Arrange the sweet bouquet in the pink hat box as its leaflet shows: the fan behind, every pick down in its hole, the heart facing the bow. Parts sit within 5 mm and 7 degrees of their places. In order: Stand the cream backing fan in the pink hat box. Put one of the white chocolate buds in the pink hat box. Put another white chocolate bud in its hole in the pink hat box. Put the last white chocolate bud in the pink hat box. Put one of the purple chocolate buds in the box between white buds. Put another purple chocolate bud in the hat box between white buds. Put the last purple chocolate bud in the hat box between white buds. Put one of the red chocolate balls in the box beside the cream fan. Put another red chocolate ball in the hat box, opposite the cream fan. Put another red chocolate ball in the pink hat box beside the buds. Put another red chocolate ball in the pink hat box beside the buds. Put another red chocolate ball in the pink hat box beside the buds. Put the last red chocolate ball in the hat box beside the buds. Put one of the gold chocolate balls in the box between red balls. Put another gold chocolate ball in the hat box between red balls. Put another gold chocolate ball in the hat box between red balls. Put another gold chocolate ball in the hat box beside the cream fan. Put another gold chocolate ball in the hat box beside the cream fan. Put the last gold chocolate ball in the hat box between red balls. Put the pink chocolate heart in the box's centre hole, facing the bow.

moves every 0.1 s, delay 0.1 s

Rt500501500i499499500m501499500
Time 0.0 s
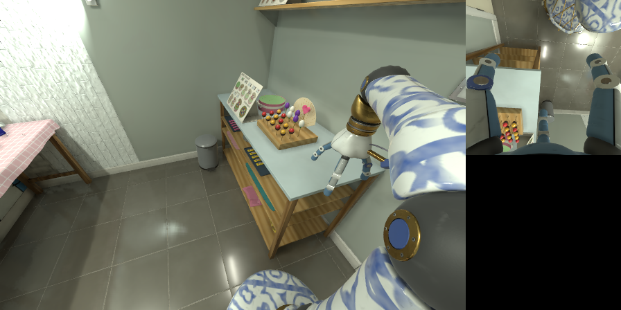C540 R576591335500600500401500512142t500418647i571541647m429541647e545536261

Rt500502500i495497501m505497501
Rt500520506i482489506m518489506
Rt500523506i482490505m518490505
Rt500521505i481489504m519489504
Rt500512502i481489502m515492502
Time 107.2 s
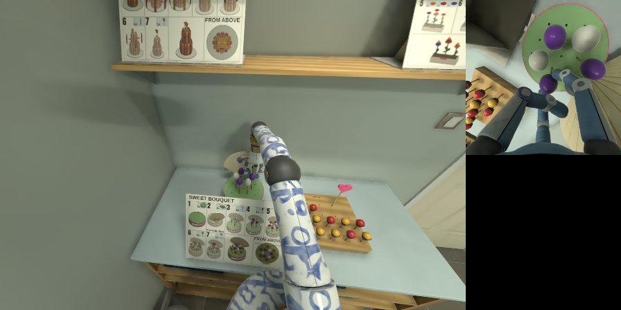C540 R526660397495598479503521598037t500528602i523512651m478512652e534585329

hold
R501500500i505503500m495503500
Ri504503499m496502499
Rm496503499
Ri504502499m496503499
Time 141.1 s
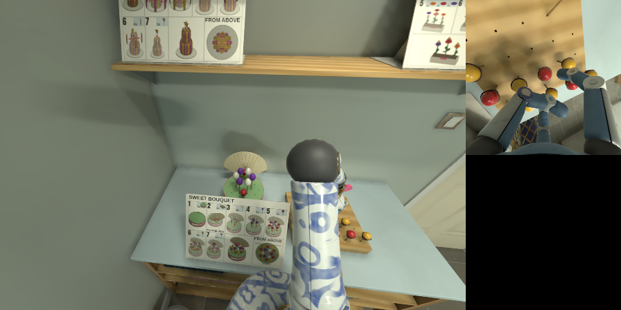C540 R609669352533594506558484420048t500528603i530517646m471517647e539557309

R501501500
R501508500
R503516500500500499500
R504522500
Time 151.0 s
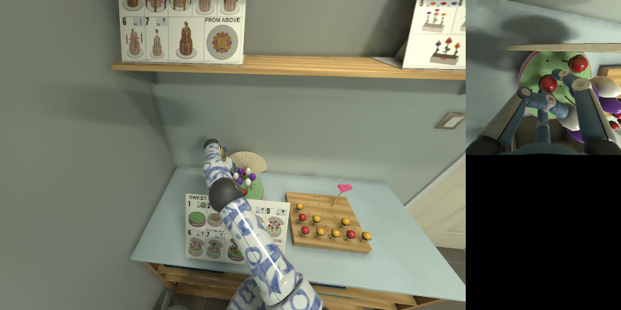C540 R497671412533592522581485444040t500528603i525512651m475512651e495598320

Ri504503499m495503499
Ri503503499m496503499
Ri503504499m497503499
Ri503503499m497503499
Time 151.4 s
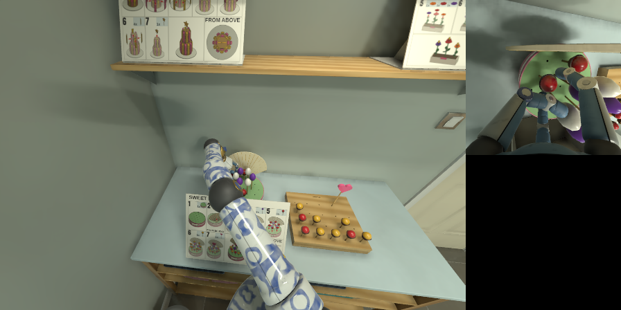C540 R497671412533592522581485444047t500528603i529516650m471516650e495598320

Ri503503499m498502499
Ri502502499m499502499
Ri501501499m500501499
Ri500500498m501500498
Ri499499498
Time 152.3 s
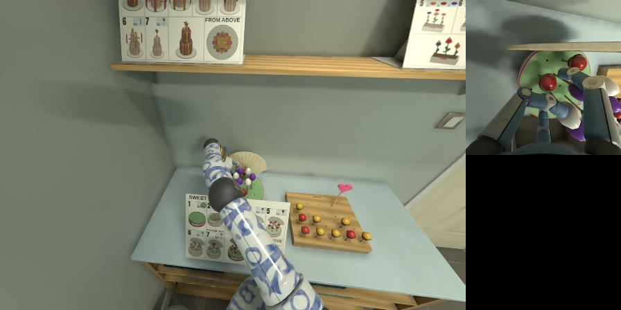C540 R497669411533592522581485444049t500528603i530517647m470517647e495596319

R496467497497500499500
R499463495
R504464491
R514468485499501500500
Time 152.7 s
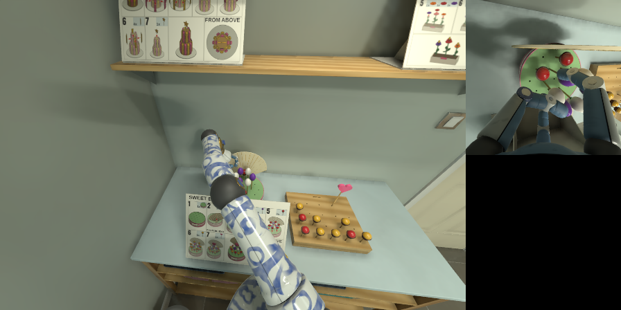C540 R496655409533592520581483444048t500528603i529517647m471517647e497590318

R525474480498502500500
R536482476498502500500
R543489473498503500500
R547495472498503499500
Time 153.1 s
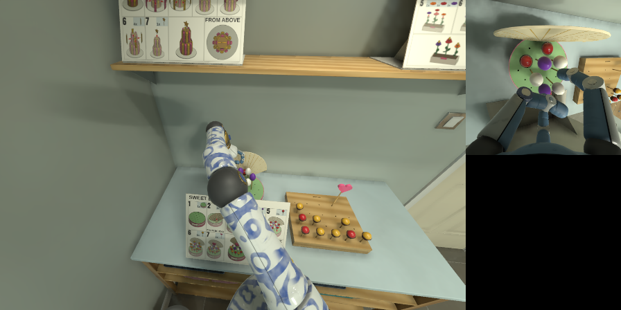C540 R506646403533593518580483443048t500528603i529517647m471517647e497578311

R548499472498503499500
R548502472498504499500
R549503473498504499500
R549504473498504499500
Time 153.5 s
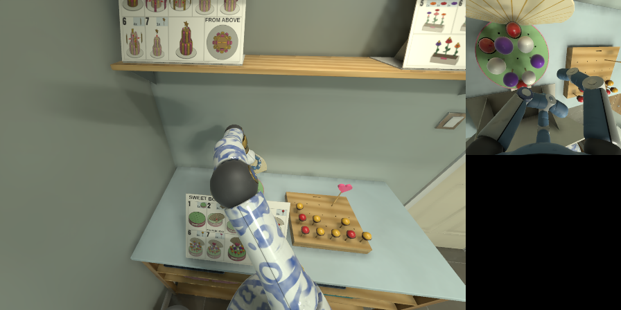C540 R528646390534593514577481440048t500528603i529517647m471517647e503563302

R549504473498504499500e510487491
R548504473498504498500e510489492
R548504473499504498500
R549504473499505498500
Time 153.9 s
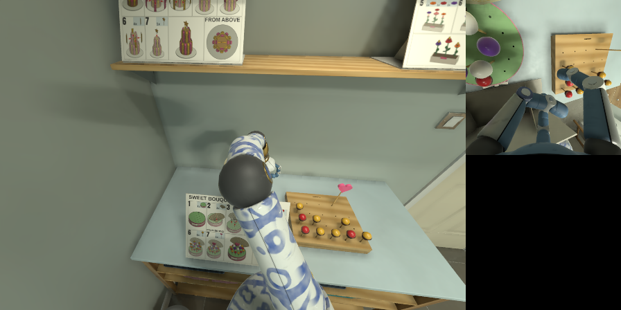C540 R548647378536593511574479436048t500528603i529517647m471517647e508557298

R548503473499505499500
R548504474498504499500
R548504474498504498500
R548504473497504498500
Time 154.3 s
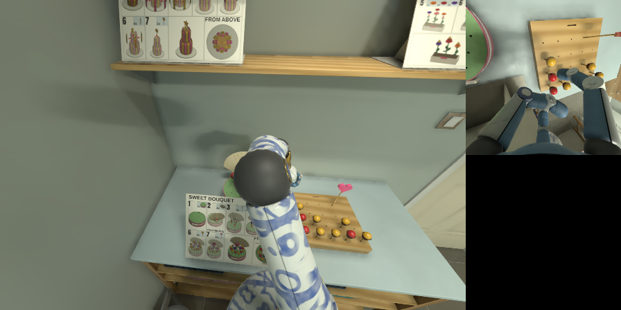C540 R568649367538592507569477432048t500528603i529517647m471517647e515553297

R547503473498504499500
R548504473498504499500
R548504473498504498500
R547504474498503498500
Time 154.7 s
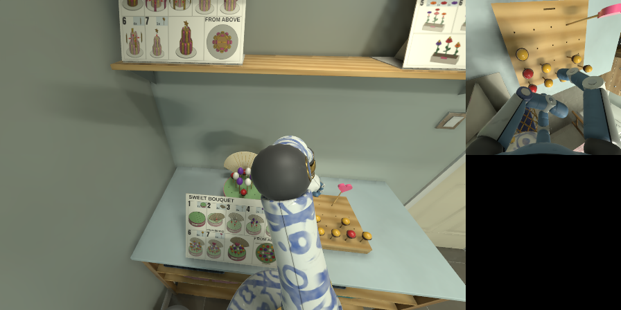C540 R589651356540592502565473429048t500528603i529517647m471517647e523552299

R547505474498503498500
R548508474499503499500
R546511474499503499500
R543516475499502499500
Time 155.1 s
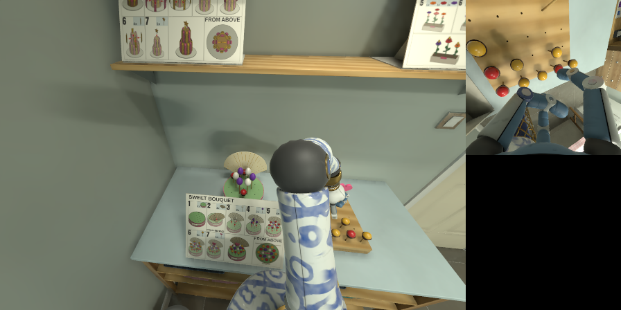C540 R606653346541591498562471427048t500528603i529517647m471517647e530552301

R538520478499502499500
R529524483
R520525489
R511523493500500499500
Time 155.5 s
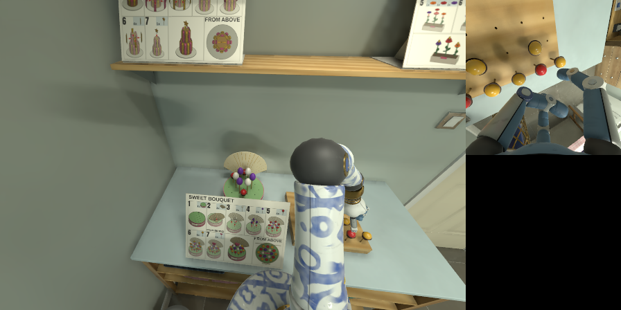C540 R623663337542591496559469426048t500528603i529517647m471517647e542556308

R504517497
R500509499
R500503500
hold
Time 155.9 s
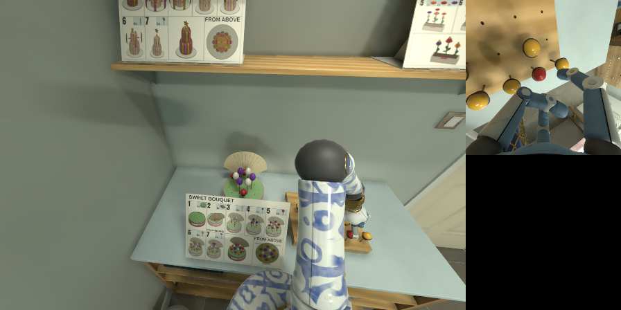C540 R625669335542590496559469426048t500528603i529517647m471517647e544558310

hold
R500508500
R501517500
R501523501
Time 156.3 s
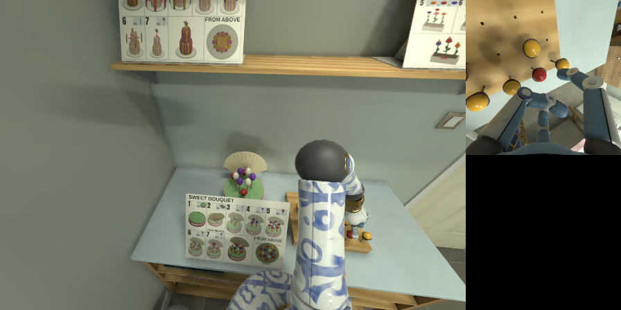C540 R625671335542590496559469426048t500528603i529517647m471517647e545560312

R501523501
R500520500
R499515499
hold
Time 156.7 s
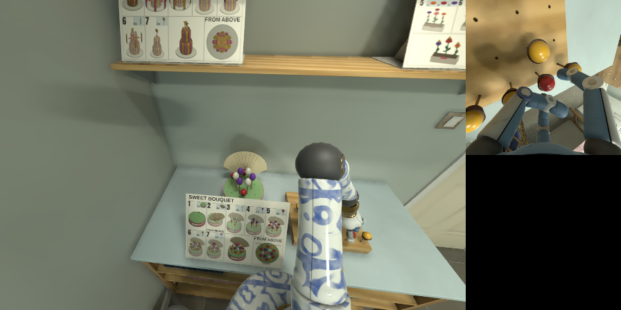C540 R625680336543590496559469426048t500528603i529517647m471517647e548565316

R500502500
hold
hold
Ri494497500m506497500
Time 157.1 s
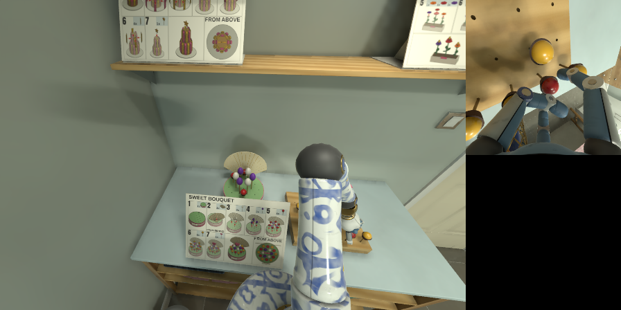C540 R625681336542590496559469426048t500528603i529517647m471517647e548565317

Ri496498501m504498501
Ri496498501m504498501
Ri496497501m504498501
Rm504498501
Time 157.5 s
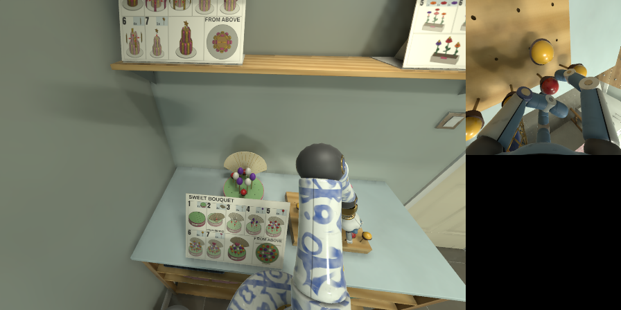C540 R625681336542590496559469426041t500528603i525515648m475514648e548565316

Ri496497501m504498501
Ri496498501m504498501
Ri496498501m504498501
Ri495498501m504498501
Ri494498500m505497500
Rm506497499
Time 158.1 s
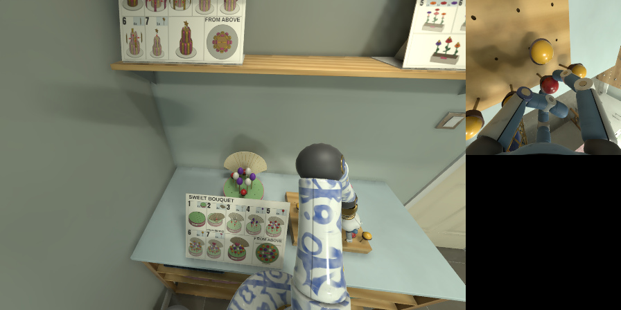C540 R625681336543590496559469426037t500528603i522513651m477513651e548565316

hold
hold
R500501499
R500500499
R500495499
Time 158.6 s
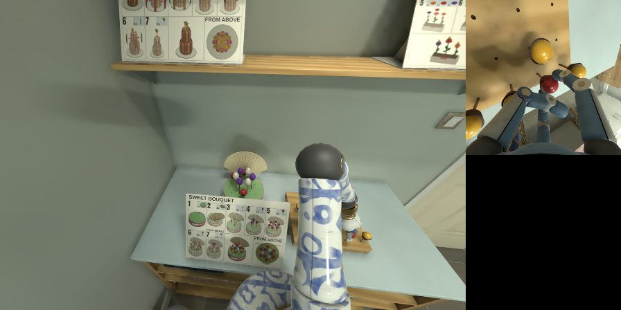C540 R625681335543590496559469426037t500528603i523512651m478512651e548564316

R500488499
R500478499
R500470500
R500462500
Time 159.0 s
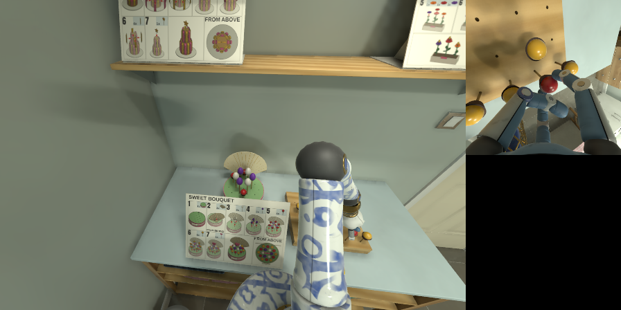C540 R625673335542590496559469426036t500528603i522512651m478511651e545560312

R498457501
R491457504500498500500
R483459508500496500500
R472464512499494500500
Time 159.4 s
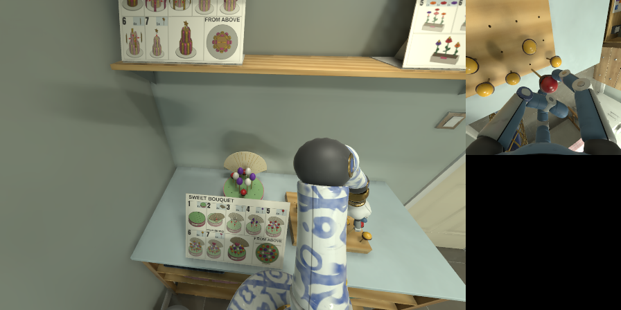C540 R621655337542591498562470427036t500528603i522512651m478511651e539551302

R462470516499492500500e478484474
R455476520500490500500
R453481520500489500500
R452485520499489500500
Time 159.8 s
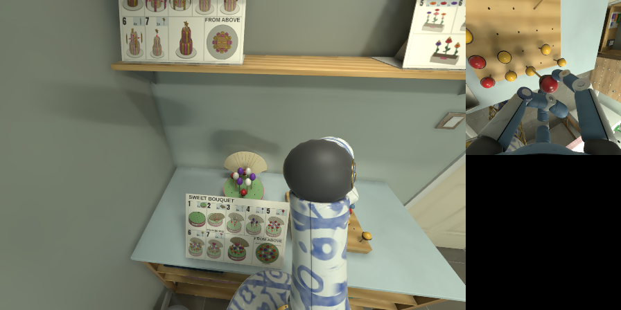C540 R604645344543590504571469436036t500528603i522512651m478511651e530545291

R450488521499488500500
R450490522500487500500
R450491521500486500500
R450491520500485500500
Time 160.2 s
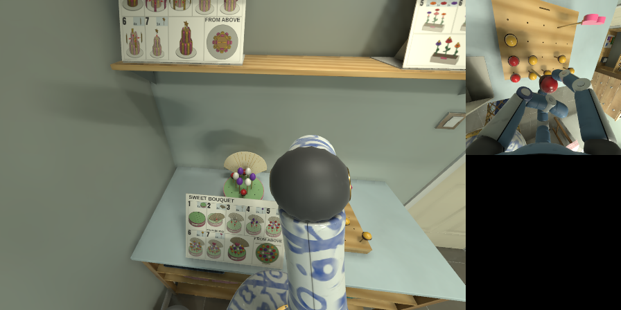C540 R586640352542590510580469448036t500528603i522512651m478511651e525544285

R451490520500485501500
R450490521500485501500
R451490521500485501500
R451491520500484500500
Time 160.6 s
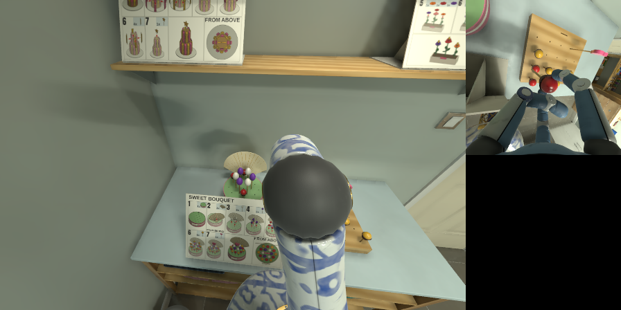C540 R562636362538590520590469469036t500528603i522512651m478511651e521542279

R450490521500484500500
R451490520500485501500
R450490521500485501500
R451491521500485501500
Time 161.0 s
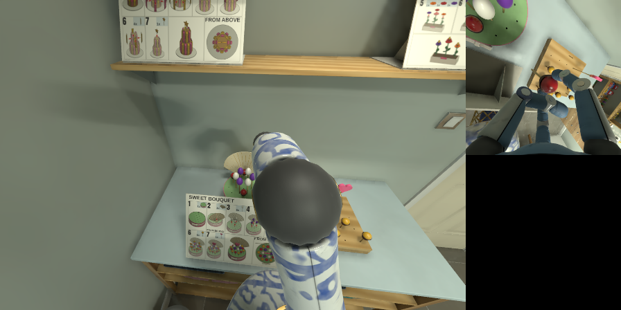C540 R541632371533590528594469490036t500528603i522512651m478511651e517543278

R451491521500485500500
R451491521500485500500
R451491521500486501500
R451494521500487501500
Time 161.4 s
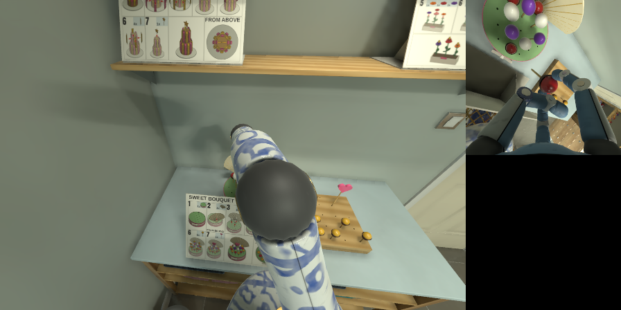C540 R520628379527590533594468510036t500528603i522512651m478511651e512546282

R451498522501488501500
R455505520501490500500
R461512518501492501500
R470522514500493501500
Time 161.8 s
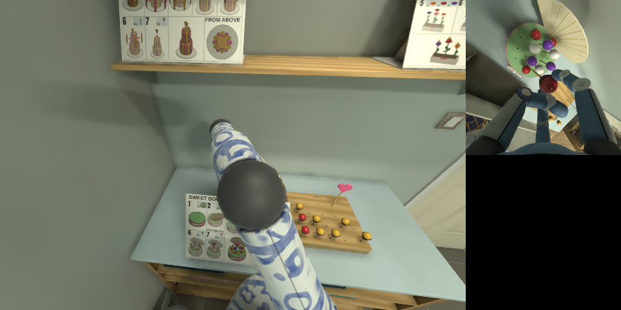C540 R501629388521590537592468524036t500528603i522512651m478511651e505552288

R480530509500494501500
R490537505501496500500
R497542501501498500500
R500540500
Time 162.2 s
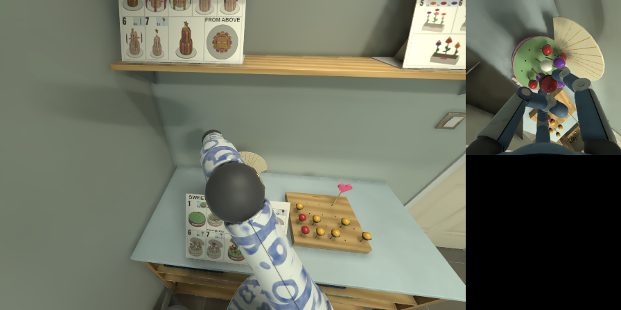C540 R495644391519590538590468529036t500528603i522512651m478511651e500558293

R501535500500499501500
R501527500
R501519499
R500510499
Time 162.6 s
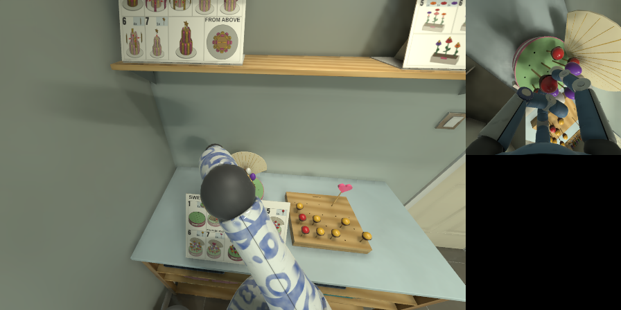C540 R495656390518590538590469530036t500528603i522512651m478511651e498562296

hold
hold
hold
R500500500
R501502501
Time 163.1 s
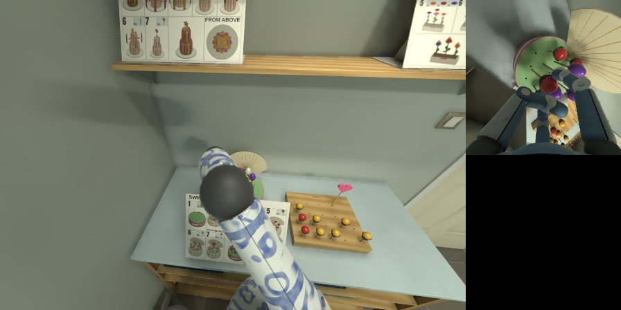C540 R495657390518590539590469530036t500528603i522512651m478511651e498562296

R501504502
R500505502
R500506502
R501506501
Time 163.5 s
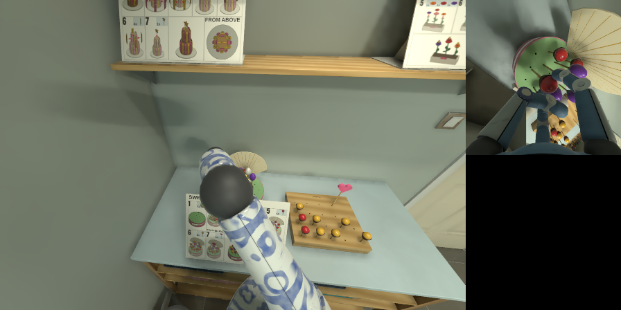C540 R495659391518590539590469530036t500528603i522512651m478511651e497563297

R501505501
R501505500
R500506500
R500506500
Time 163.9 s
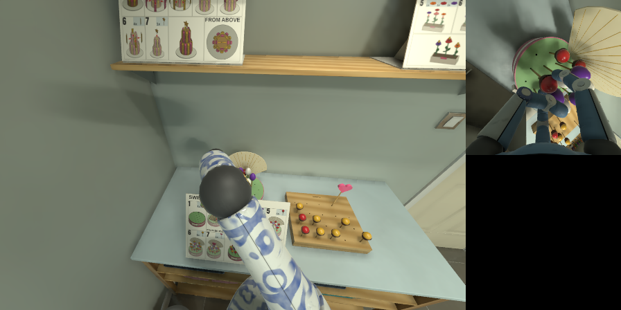C540 R496661391518590538590469530036t500528603i522512651m478511651e497564298

R500506500
R500505499501500500500
R500505498502500500500
R500505498
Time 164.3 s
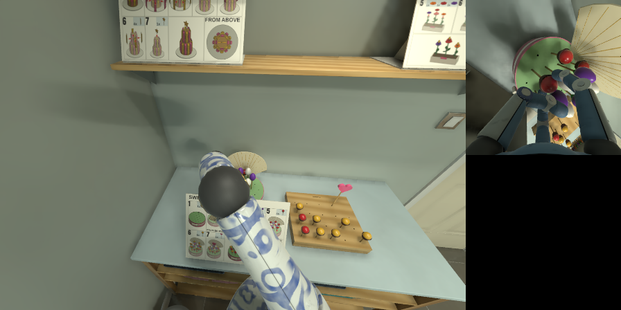C540 R495664391518590539590469530036t500528603i522512651m478511651e496565298

R500506498502500499500
R500506498
R499505498502500500500
R500505499
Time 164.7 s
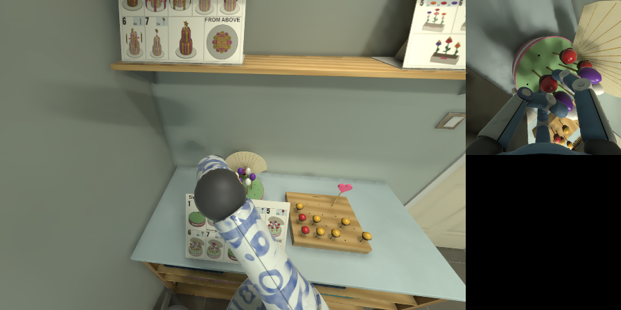C540 R495666391519589541590467529036t500528603i522512651m478511651e494566297

R501506499
R501506500
R500506500
R500505500
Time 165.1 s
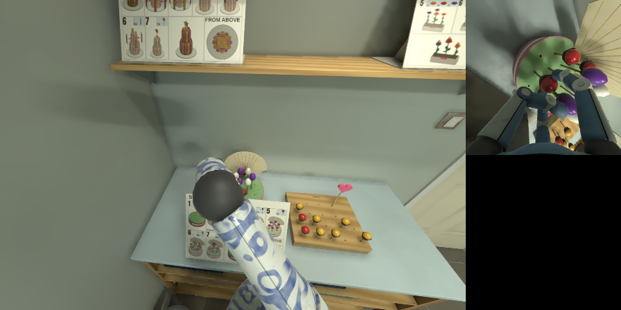C540 R495669390519589542590468529036t500528603i522512651m478511651e493567298

R500505500
R500506500
R500505500
hold
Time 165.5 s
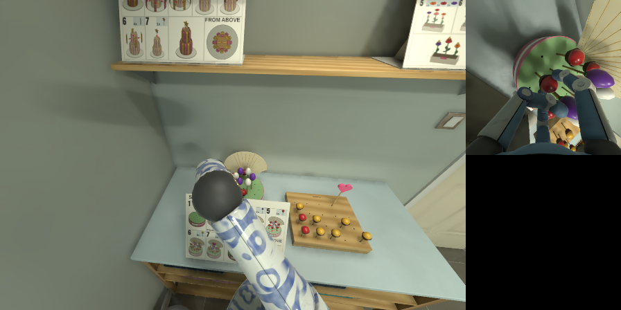C540 R495671391519589542590468529036t500528603i522512651m478511651e493568299

hold
hold
hold
Ri506503500m494503500
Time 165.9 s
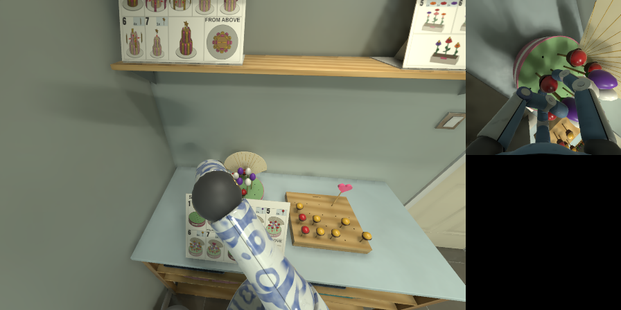C540 R495672390519589542590468529036t500528603i522512651m478511651e493568299

Ri505503500m495503500
hold
Ri504503499m496503499
Ri504503499m497503499
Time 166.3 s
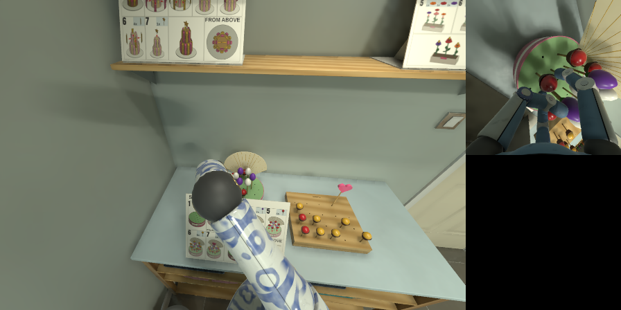C540 R495671390519589542590468529044t500528603i527515651m473514651e493568299

Rm497504499
Ri504503499m497503499
Ri503502499m497503499
Ri502501499m498501499
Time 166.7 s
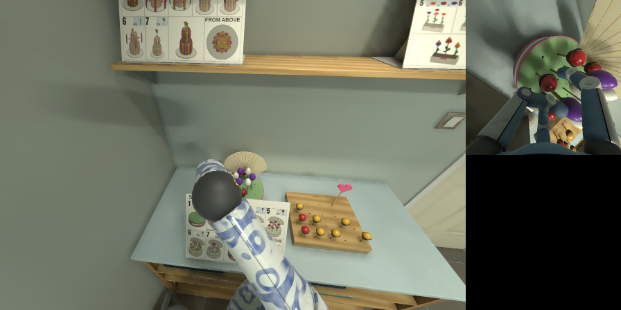C540 R495671390519589542590468529050t500528603i531518649m470517649e493568299

Ri500500499m500501499
Ri499500499m501500499
Ri499500498m501499498
R500498500i498499498m501499498
R500492500
R500484500
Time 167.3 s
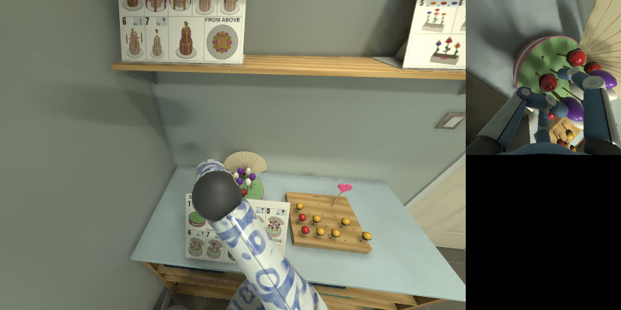C540 R495670390519589542590468529048t500528603i530517647m471517647e493568298

R502474499
R506469498
R514469495499502503500
R523472491498505506500
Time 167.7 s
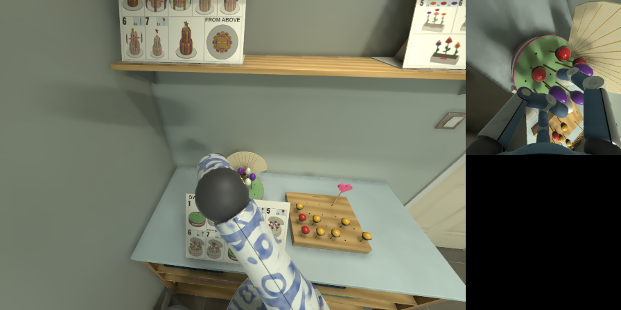C540 R498659389518589542591469528048t500528603i529517647m471517646e498561294

R535478488496508510500
R543485485495509512500
R544492485494510513500
R542497485493511514500
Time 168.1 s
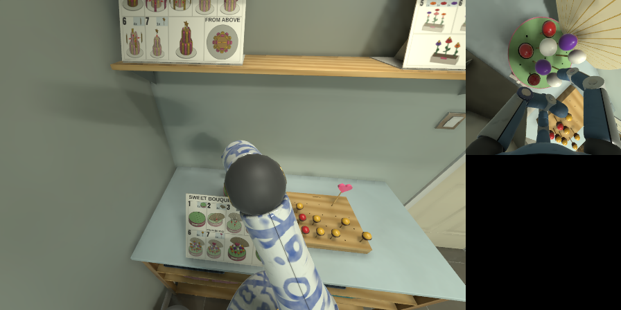C540 R514652384508593535597485518048t500528603i529517647m471517646e513551293

R539500487492511514500
R538501488492511514500
R536502488492511513500
R536503489492511513500
